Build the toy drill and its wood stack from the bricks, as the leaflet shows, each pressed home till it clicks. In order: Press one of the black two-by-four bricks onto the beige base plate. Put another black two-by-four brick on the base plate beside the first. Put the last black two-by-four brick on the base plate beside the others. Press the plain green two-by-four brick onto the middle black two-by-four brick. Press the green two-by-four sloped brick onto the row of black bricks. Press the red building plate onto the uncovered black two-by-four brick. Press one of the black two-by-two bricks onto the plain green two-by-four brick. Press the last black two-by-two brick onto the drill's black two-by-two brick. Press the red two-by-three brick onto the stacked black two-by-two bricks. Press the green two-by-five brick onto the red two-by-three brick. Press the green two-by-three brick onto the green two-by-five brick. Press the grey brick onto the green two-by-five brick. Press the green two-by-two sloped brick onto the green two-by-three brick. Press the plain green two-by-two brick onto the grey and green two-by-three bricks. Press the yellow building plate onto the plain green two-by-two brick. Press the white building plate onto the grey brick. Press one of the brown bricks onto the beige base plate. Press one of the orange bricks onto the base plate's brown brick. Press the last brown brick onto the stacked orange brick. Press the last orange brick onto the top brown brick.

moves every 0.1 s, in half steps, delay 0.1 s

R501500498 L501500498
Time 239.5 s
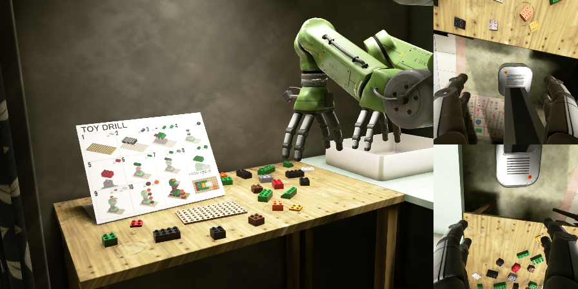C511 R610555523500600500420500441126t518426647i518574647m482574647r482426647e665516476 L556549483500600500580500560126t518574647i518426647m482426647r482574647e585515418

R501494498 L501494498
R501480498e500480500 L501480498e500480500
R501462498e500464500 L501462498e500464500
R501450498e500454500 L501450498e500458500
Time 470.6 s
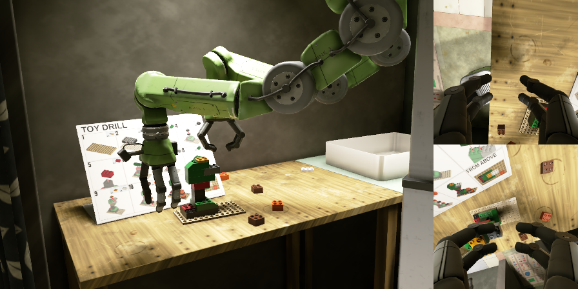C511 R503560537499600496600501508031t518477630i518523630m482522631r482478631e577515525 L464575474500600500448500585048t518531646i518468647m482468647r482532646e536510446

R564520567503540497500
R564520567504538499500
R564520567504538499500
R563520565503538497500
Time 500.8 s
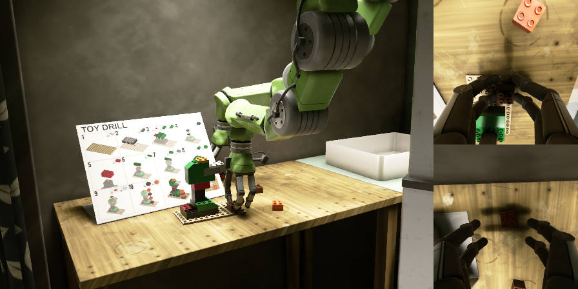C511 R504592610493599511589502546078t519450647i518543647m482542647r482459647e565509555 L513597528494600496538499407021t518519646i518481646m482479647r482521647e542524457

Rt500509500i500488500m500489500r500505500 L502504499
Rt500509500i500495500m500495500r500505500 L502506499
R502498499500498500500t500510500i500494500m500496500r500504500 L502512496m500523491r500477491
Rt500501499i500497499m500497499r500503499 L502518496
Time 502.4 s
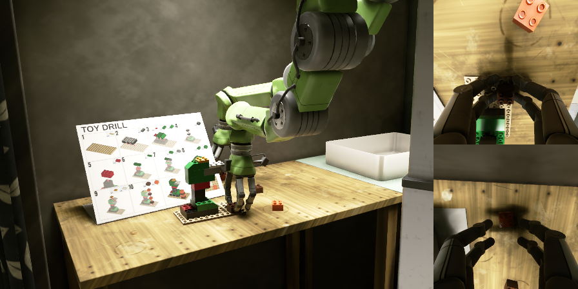C511 R505592610493599510585501553043t519470646i518529647m482529647r482471647e566509555 L513598528493600497538499407021t518519646i518481646m482479647r482521647e542524457

R504498499500496500500 Lm500525491
R504500499500496500500 Lr500472489
Lm500526490
R502498499500498500500
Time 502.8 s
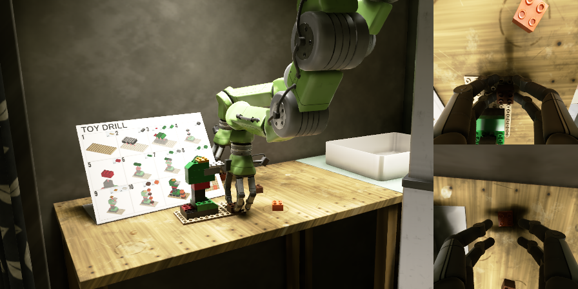C511 R505592610493599510583501555043t519470646i518529647m482529647r482471647e566509555 L513598528493600497538499407021t518519646i518481646m482479647r482520647e542524457

R502498499500498500500
R502498499500498500500 Lm500527490r500472488
Lm500527489
R502500499
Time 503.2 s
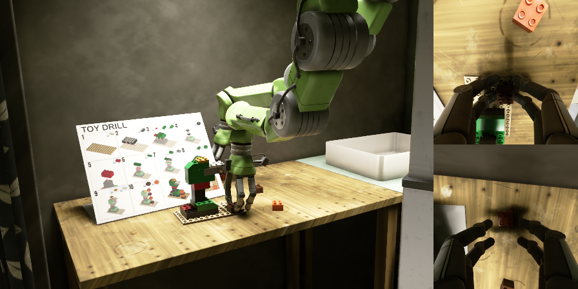C511 R505592610493599509583501556043t519470646i518529647m482529647r482471647e566509555 L513598528493600497538499407021t518519646i518481646m482479647r482520647e542524457

R502508499 Lm500528489
R502516499 Lr500471487
R502526499 Lm500528488
R500530500
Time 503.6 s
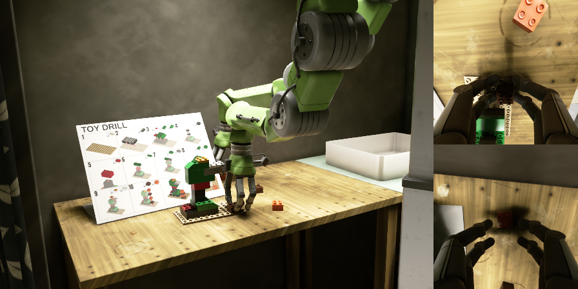C511 R506594610493599509583501556043t519470646i518529647m482529647r482471647e566509556 L513598528493600497538499407021t518519646i518481646m482479647r482520647e542524457

R502526499 Lm500529488
R500520497 Lr500471486
R500514497
R502506499 Lm500529487
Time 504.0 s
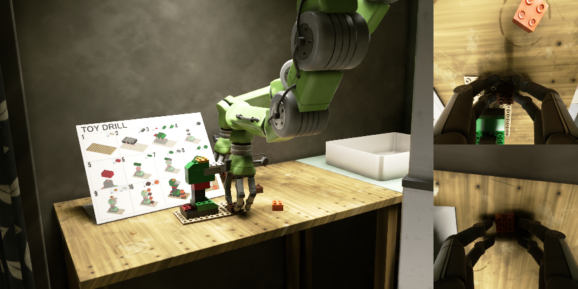C511 R505600611493599509582501557043t519470646i518529647m482529647r482471647e564508558 L513598528493600497538499407021t518519646i518481646m482479647r482520647e542524457

R502500499 Lm500530487r500470486
Rm500501500
hold
Lm500530486
Lr500470485
Rt500501500i500498500m500500501r500502500 Lt500502500i500498500m500529487r500471486
Rt500507500i500492500m500494501r500507500 L500500497t500508500i500492500m500524488r500477487
Rt500512500i500488500m500489500r500512500 L500496497500500500500t500513500i500487500m500517491r500483490
Rt500512500i500487500m500488500r500512500 Lt500516500i500484500m500510493r500490492
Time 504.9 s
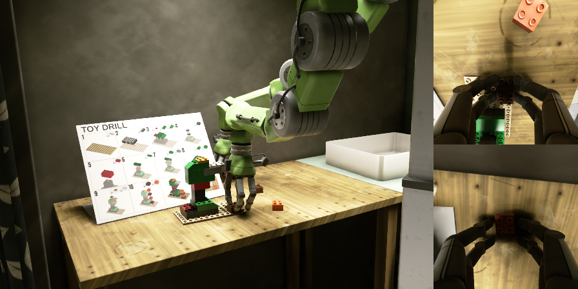C511 R505600611493599509582501557039t519472646i518527647m482528647r482473647e563508558 L513598528494600497538499407026t518521647i518479647m482479647r482521646e542524457

Rt500509500m500487500r500512500 Lt500511500m500506494r500493494
Rt500503499i500494498m500497499r500503499 Lm500504496r500496496
Rt500512494i500479491m500487493r500514493 Lm500502498r500498498
Rt500521489i500467483m500476486r500524486 Lm500499500r500501500
